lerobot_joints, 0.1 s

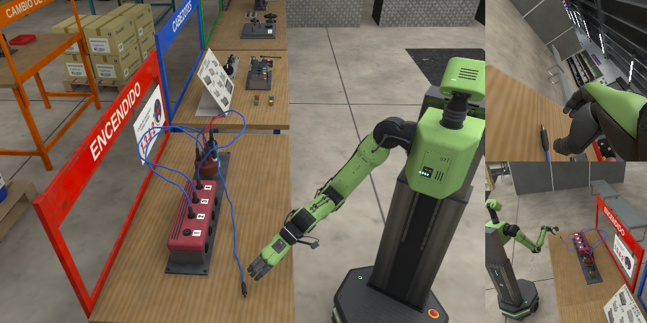R joints 16 24 102 -64 -1, 602 -361 104, 27 -42 -87, 96 3 28, 49, tips 15 15 124, 21 79 125, 4 79 126, -12 79 121. Torso joints 692. Base. Camera 1274 83 1149, -65 -48 -59, -58 81 -3
{"j1.pos": 15.9, "j2.pos": 24.0, "j3.pos": 102.2, "j4.pos": -64.0, "j5.pos": -1.4, "grip.pos": 51, "thumb_x.pos": 14.8, "thumb_y.pos": 14.8, "thumb_z.pos": 124.4, "index_x.pos": 21.0, "index_y.pos": 79.2, "index_z.pos": 125.3, "middle_x.pos": 3.8, "middle_y.pos": 79.1, "middle_z.pos": 125.7, "ring_x.pos": -12.3, "ring_y.pos": 79.4, "ring_z.pos": 121.3, "t1.pos": 691.8, "forward.pos": 0.0, "left.pos": 0.0, "turn_left.pos": 0.0}

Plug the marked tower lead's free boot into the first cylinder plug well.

{"j1.pos": 19.2, "j2.pos": 24.4, "j3.pos": 97.8, "j4.pos": -67.2, "j5.pos": 5.8, "grip.pos": 51, "thumb_x.pos": 14.7, "thumb_y.pos": 14.1, "thumb_z.pos": 124.5, "index_x.pos": 21.0, "index_y.pos": 79.2, "index_z.pos": 125.3, "middle_x.pos": 3.9, "middle_y.pos": 79.7, "middle_z.pos": 125.6, "ring_x.pos": -12.3, "ring_y.pos": 79.4, "ring_z.pos": 121.3, "t1.pos": 691.8, "forward.pos": 0.0, "left.pos": 0.0, "turn_left.pos": 0.0}
